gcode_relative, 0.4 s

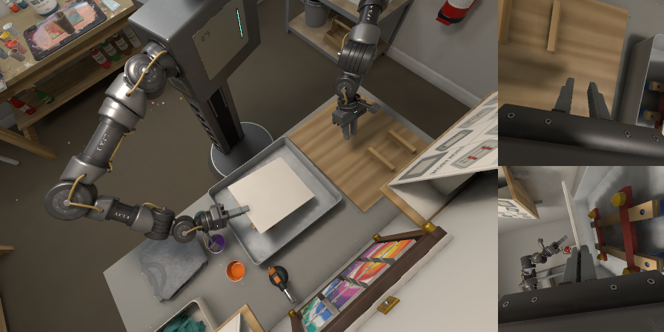R 462 -364 150, 51 82 -28, -8 -28 -96, 3. L 597 92 141, 40 -17 -90, -29 -95 5, 24. Base. Camera 645 -405 915, -33 21 -92, 78 62 -14

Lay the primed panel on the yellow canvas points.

T1 G91 G1 X0.3 Y0.5 Z-22.5 A0.0 B0.0 C0.0 S0.2
T2 G91 G1 X46.6 Y-17.9 Z3.4 A0.2 B-8.0 C-11.0 S23.7
